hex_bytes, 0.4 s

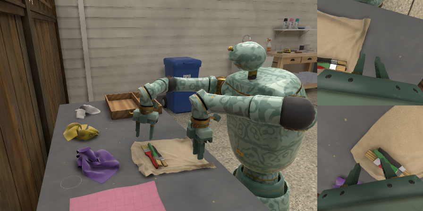R -69 491 962, -8 100 -5, 96 7 -27, 55. L 150 461 749, 0 100 0, 31 0 -95, 27. Base. Camera 563, 0 33 94, 100 0 0

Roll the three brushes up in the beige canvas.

6C994982777484249959C800800800800800800C00800800800
